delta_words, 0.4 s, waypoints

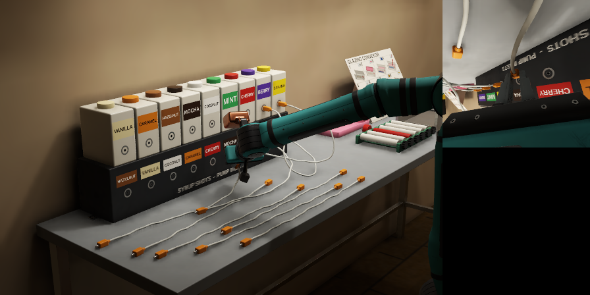R 41 622 1825, -19 57 80, -97 0 -23, 14. Camera 700, 0 30 95, 100 2 0

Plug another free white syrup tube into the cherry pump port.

R left 27 up 6 near 13 tipaway 1 ccw 33 close 14
